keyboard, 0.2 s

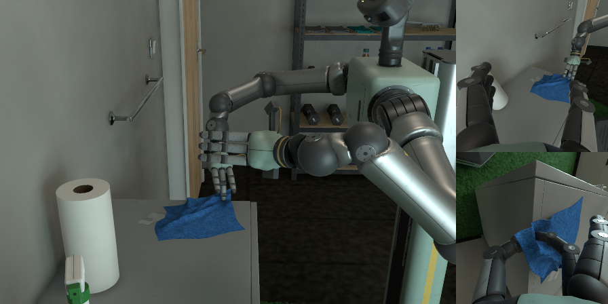R -18 660 1275, 8 78 -62, 11 -63 -77, 1, tips 0 -8 140, 23 94 136, 0 10 140, -23 97 134. L 10 354 922, -64 22 73, 76 27 59, 126, tips 0 76 145, 23 -74 147, 0 -74 147, -23 -74 147. Camera 1527, 0 37 93, 100 0 0

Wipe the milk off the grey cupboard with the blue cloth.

R> r2 w2 x1 thumb 0 -2 3 index 0 -5 3 middle 0 7 6 ring 0 -3 3
